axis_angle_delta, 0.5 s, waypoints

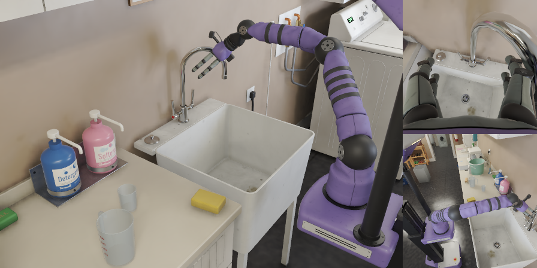R 775 -146 1152, 68 18 -71, 26 -97 0, 126, tips 18 -74 147, 18 74 146, -18 74 147, -18 -74 147. Camera -198 1158 1793, 52 -68 -51, -80 -60 0

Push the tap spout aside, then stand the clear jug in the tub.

position: -0.9 2.0 -0.2; rotation: -0.26 -0.43 0.87 0.1; thumb: 0.0 0.0 0.0; index: 0.0 0.1 0.0; middle: 0.0 0.0 0.0; ring: 0.0 0.0 0.0
